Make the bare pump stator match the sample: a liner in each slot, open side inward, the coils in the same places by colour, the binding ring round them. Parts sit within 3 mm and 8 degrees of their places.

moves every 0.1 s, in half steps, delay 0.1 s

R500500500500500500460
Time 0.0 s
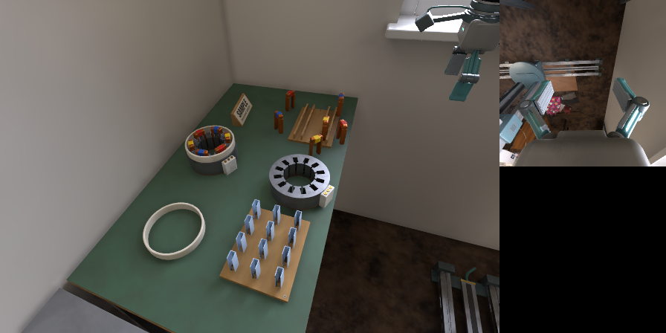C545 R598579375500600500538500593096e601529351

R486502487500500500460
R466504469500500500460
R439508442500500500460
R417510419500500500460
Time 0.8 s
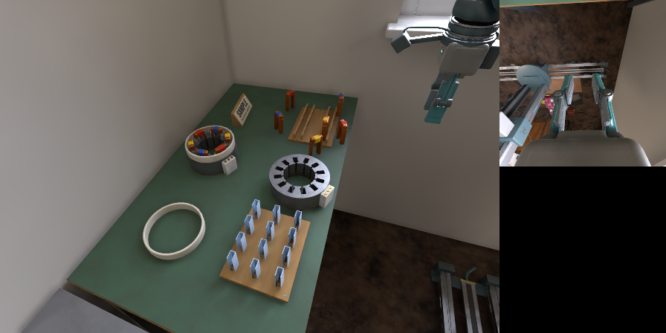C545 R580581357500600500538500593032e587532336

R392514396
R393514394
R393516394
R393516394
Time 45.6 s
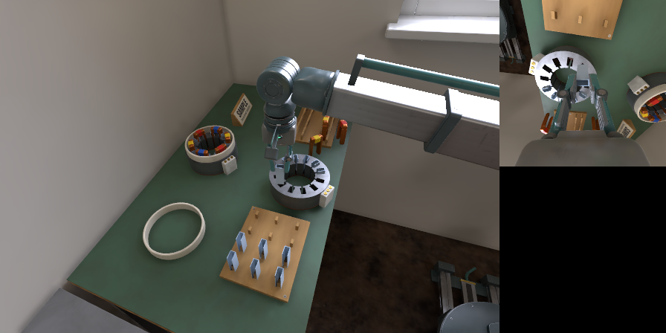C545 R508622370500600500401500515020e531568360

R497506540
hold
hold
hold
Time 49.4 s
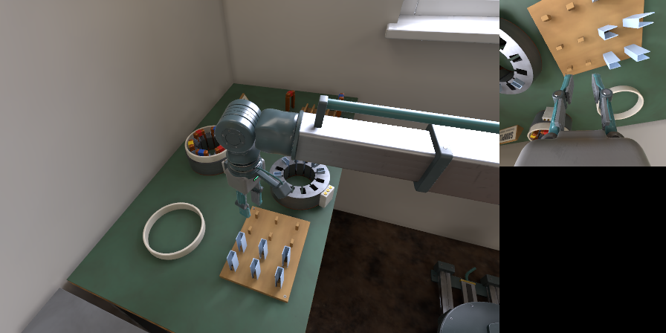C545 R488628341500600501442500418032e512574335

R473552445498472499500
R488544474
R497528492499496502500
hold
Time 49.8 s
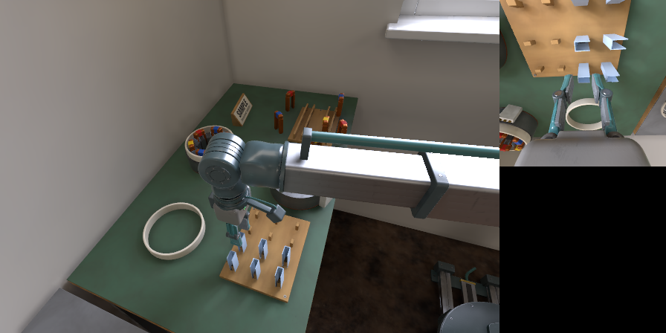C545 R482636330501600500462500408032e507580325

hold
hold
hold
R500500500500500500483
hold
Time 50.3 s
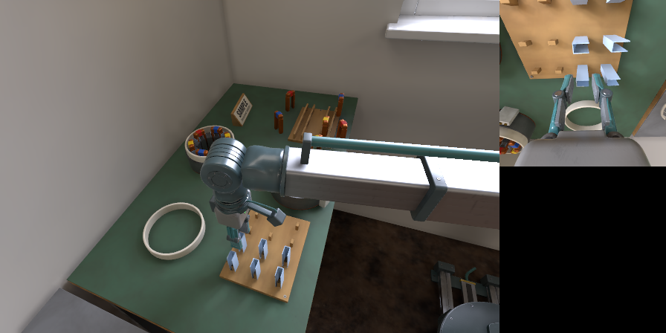C545 R482638330500600500462500407032e507582325

hold
hold
hold
hold
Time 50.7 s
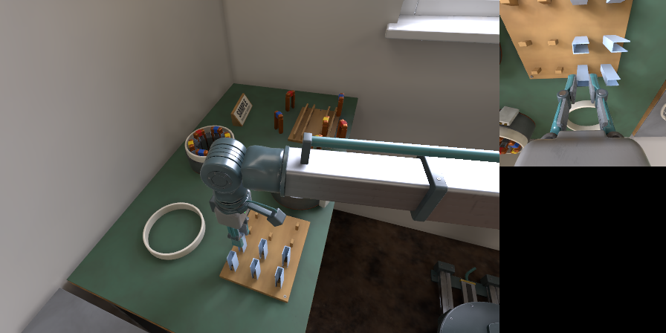C545 R482638330500600500463500407020e507582325

R499488502
R501466503500502500500
R509446509500516500500
R524434520500542500500
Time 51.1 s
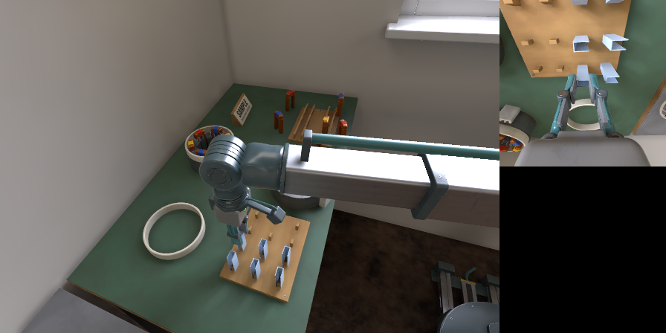C545 R482635330500600500462500408020e507580325

R537440530500566500500
R541454535500582500500
R543468536500590500500
R543480536500592500500
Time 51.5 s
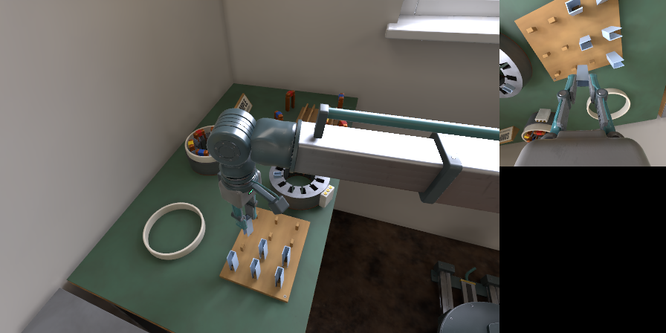C545 R488626334500600500432500426020e511572328

R542484537500594500500
R543488536500594500500
R543490536501594498500
R544494538501594498500
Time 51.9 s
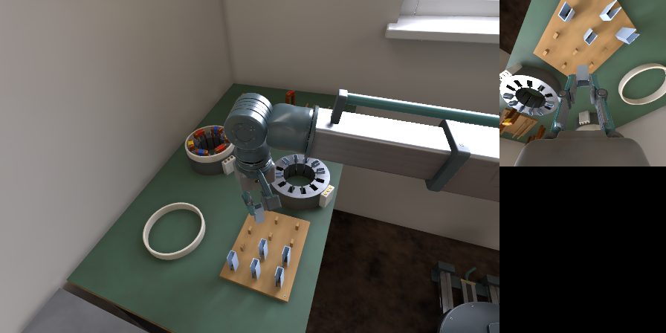C545 R495623340499600500405500470020e518569333

R544494538500592500500
R545496536500592500500
R545496536500594500500
R544498538500594500500
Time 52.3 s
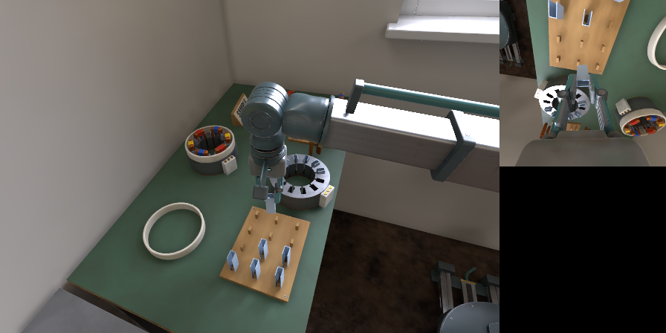C545 R502622346500600500402500521020e525568338

R542498537500594500500
R544500538500594500500
R544500538500594500500
R545500536500594500500
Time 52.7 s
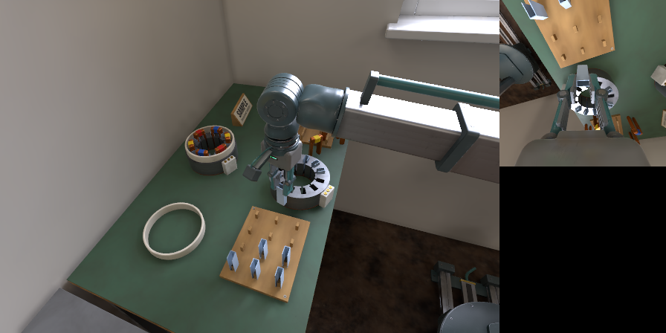C545 R509622352500600500426500568020e531568343

R546500539500594500500
R549500541500594500500
R550502543500584500500
R552506544500566500500
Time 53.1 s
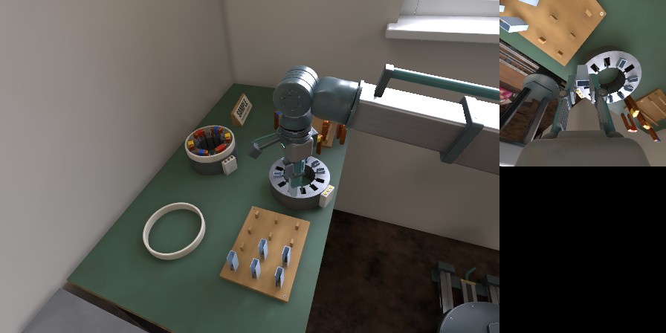C545 R516622359500600500470500596020e539568348

R545506536501542498500
R528506524501522498500
hold
hold
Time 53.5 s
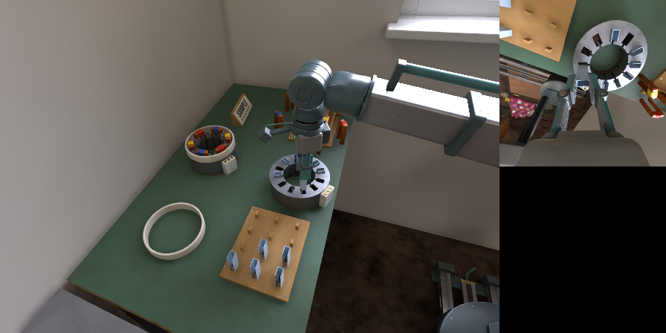C545 R523623364500600500494500600020e545569353

hold
hold
R500510500
R498520499
R498526499
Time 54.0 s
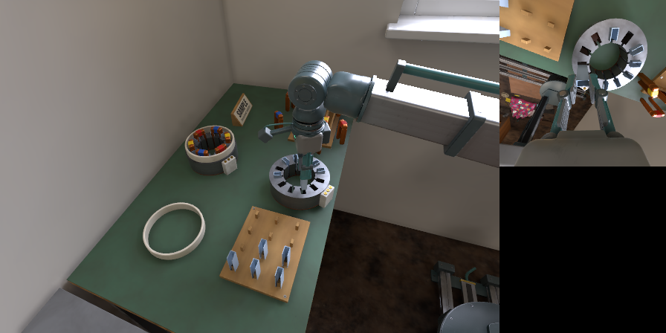C545 R523623364501600500495500600020e545569354

R500526500
R500526500
R500528500499502502500
R500536500
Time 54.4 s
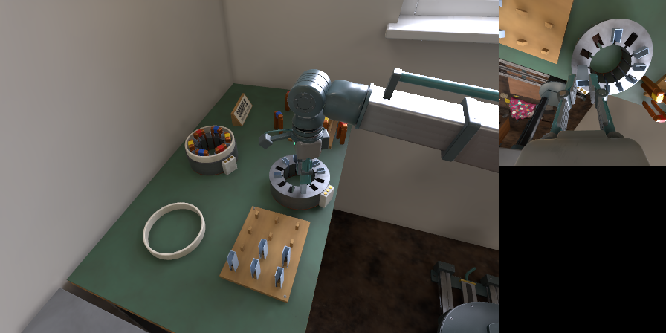C545 R523628364501600500495500600020e545573354

R500544500
R500550500500500500500
R500550500
R500540500
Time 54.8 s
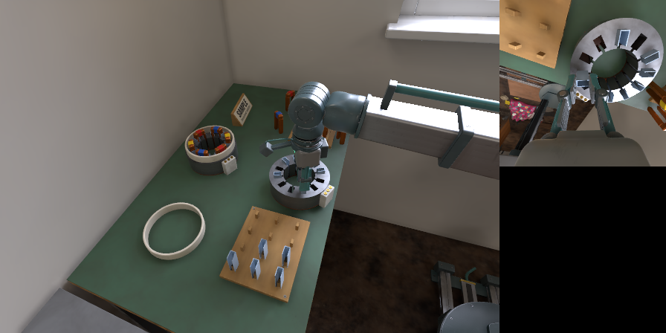C545 R523635364500600500495500600020e546578354

R500528500
R500514500
hold
hold
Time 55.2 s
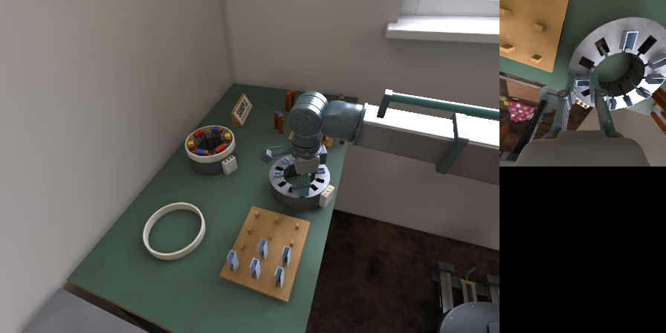C545 R523639364500600500495500600020e546583354

R500502500500500500511
hold
hold
R500502500
hold
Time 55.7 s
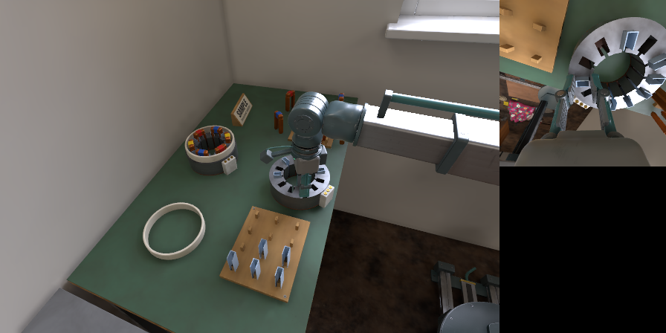C545 R523639364500600500495500600031e546583354

hold
R498490499
R497472496
R487458481500504500500
R470452455500512500500
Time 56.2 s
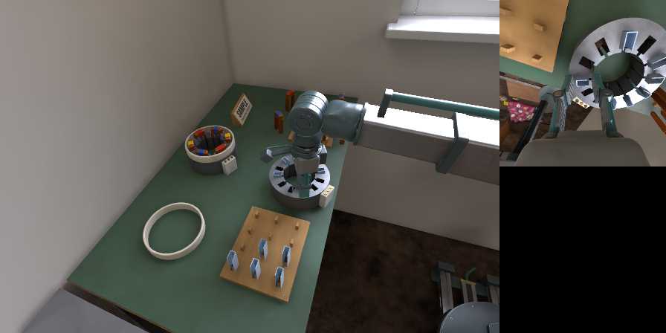C545 R523638364500600500495500600032e546582354

R450462428500520500500
R435474408500528500500
R427486397500534500500
R424494394500538500500
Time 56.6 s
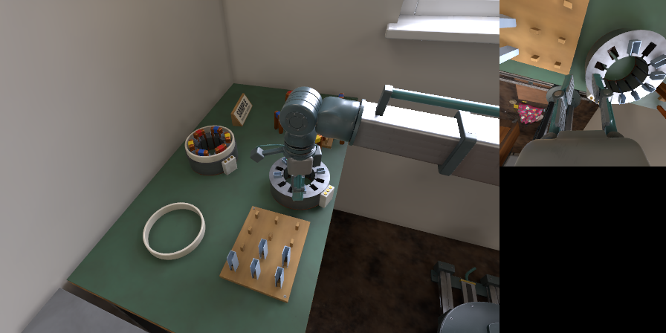C545 R516631355500600500504500600032e540577346

R425500392500538500500
R425504392498538499500
R428510398497534501500
R437520409497528501500
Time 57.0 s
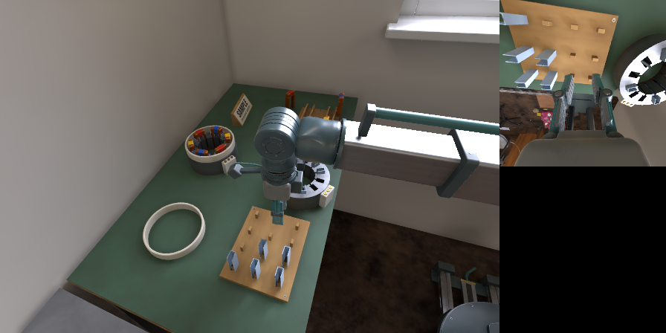C545 R504631338500600501525499597032e528576331

R453528431499518502500
R471536458
R487532481
R496522494
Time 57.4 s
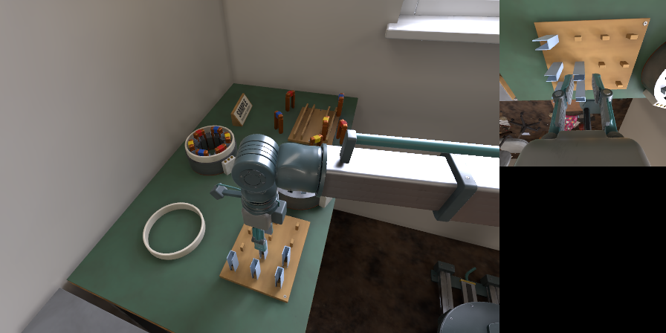C545 R496635325500600500537500593032e520579321

hold
hold
hold
R500500500500500500483
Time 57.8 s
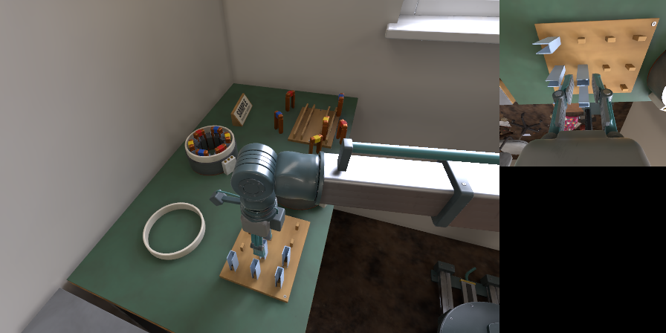C545 R495637324500600500537500593032e520582320

hold
hold
hold
hold
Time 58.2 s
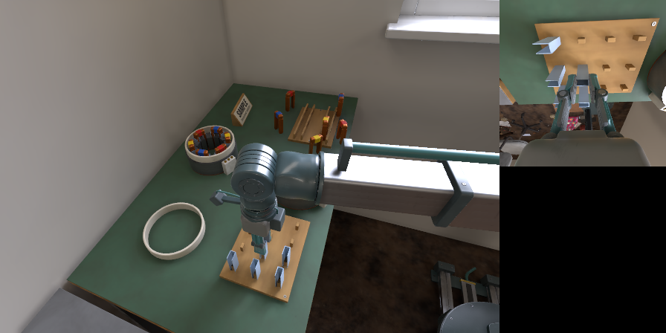C545 R495637324500600500537500593020e520582320

hold
R499496502
R501478503500498500500
R502454505500492500500
R506438520500470500500
R512436536500444500500
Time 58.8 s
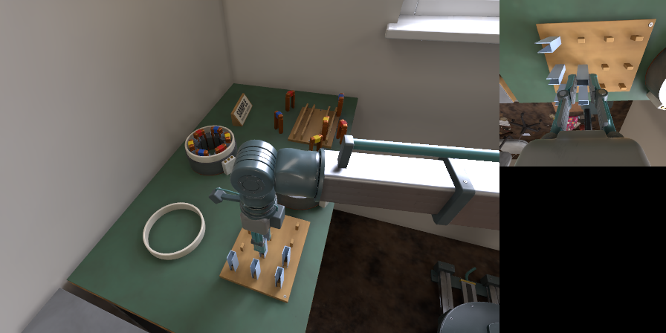C545 R495635325500600500536500593020e520579320

R515448549500422500500
R518462552500410500500
R518476552500406500500
R517482554501404498500
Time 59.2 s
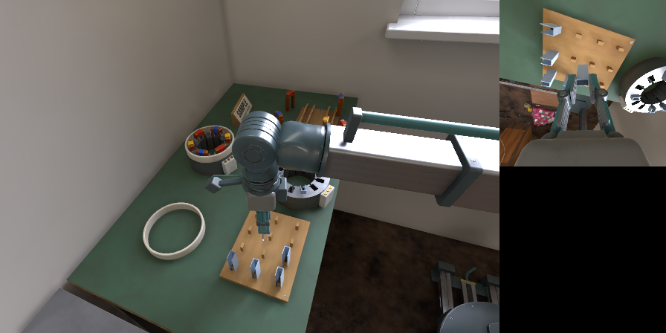C545 R497626331500600500501500600020e522571326

R518488557501404498500
R518490555501404498500
R518492555500404500500
R518494555500404500500
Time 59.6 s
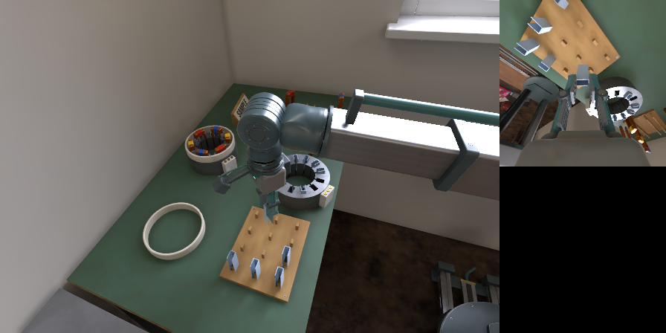C545 R500623340500600500450500586020e524569334

R517494554502404501500
R518496557502404501500
R516498556500404500500
R518498557500404500500
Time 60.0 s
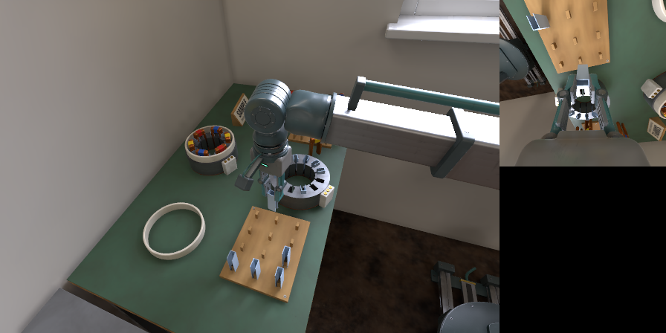C545 R503622349500600500413500549020e526568341

R518500557500404500500
R518500555500404500500
R519500558500404500500
R519500559500406500500
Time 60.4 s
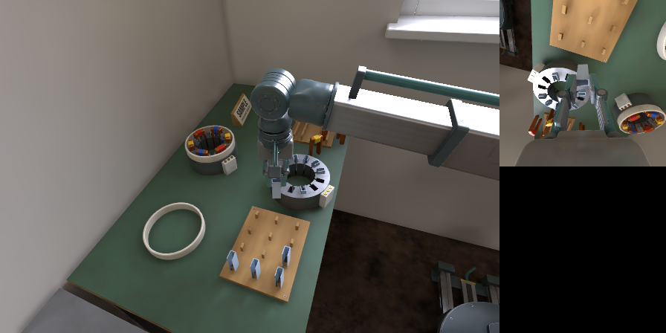C545 R506622358500600500400500497020e529568349

R521504565500420500500
R521506563500440500500
R516508547502464501500
hold
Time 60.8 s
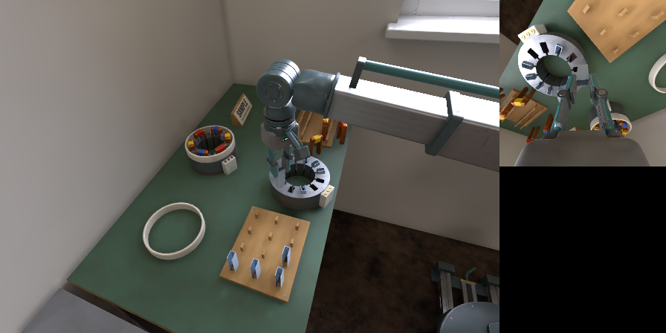C545 R509622368500600500412500453020e531568358

hold
hold
hold
R500508500
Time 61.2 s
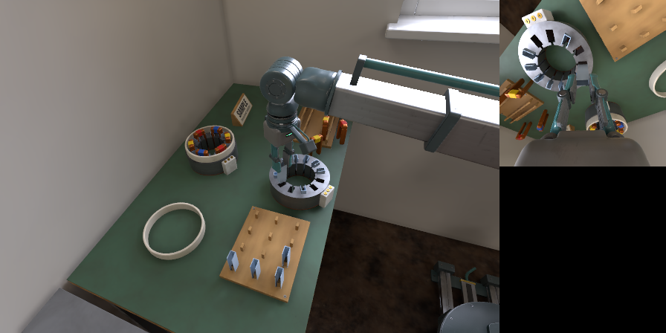C545 R510623371500600500416500446020e533569360

R500518500
R500524500
R500522500
R500524500
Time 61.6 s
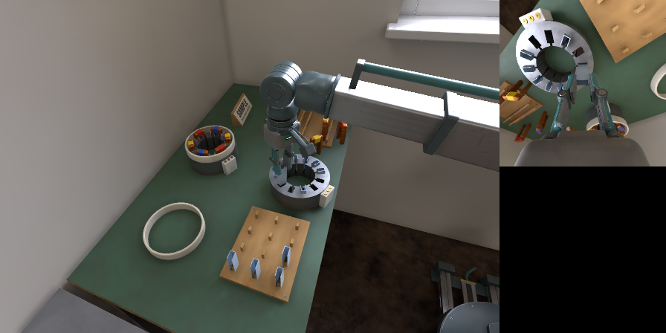C545 R510626371500600500416500446020e533571361

R500528500
R500538500
R500544500
R500550500
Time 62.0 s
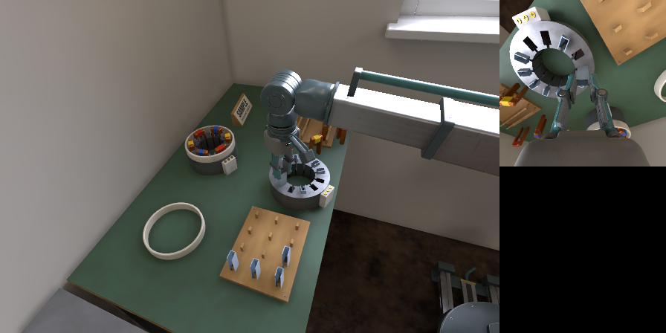C545 R510630371500600500416500446020e533575361

R500548500
R500540500
R500528500
hold
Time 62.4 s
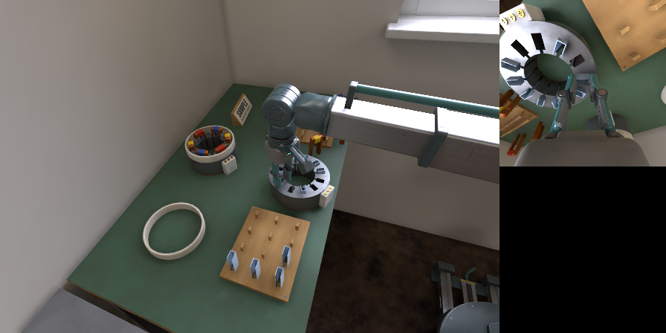C545 R510638371500600500416500446020e533581360

R500506500
hold
hold
R500502500498500499511
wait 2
